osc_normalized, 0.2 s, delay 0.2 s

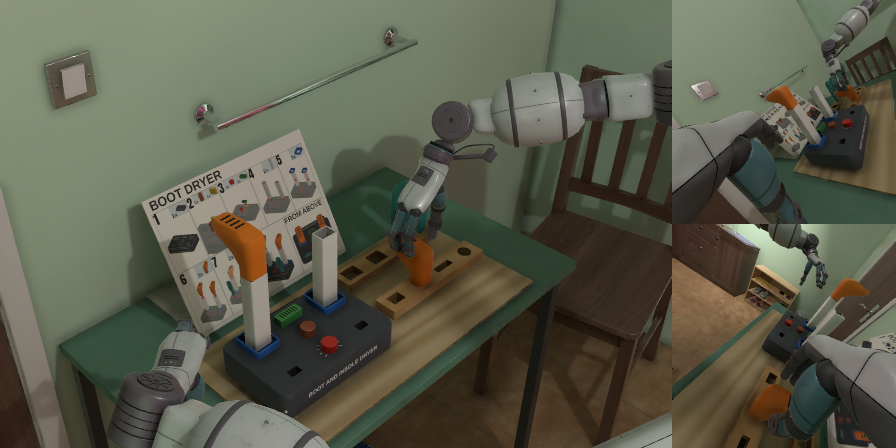R 712 -361 137, -2 1 -100, 34 94 1, 60, tips 21 18 153, 29 98 154, 6 98 155. L 867 247 212, 18 -38 -91, -38 82 -42, 119, tips 22 14 152, 30 -130 154, 6 -130 154. Base. Camera 271 1013 1183, 34 -74 -58, -91 -42 0

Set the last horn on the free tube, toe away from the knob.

[0.001, 0.000, -0.066, 0.000, 0.000, 0.000, -0.01, 0.000, 0.000, 0.000, 0.000, 0.000, 0.000, 0.000, 0.000, 0.000, 0.000, 0.000, 0.000, 0.000, 0.000, 0.000, -1.00, 0.000, 0.000, 0.000, 0.000, 0.000, 0.000, 0.000, 0.000, 0.000, 0.000, 0.000, 0.000]
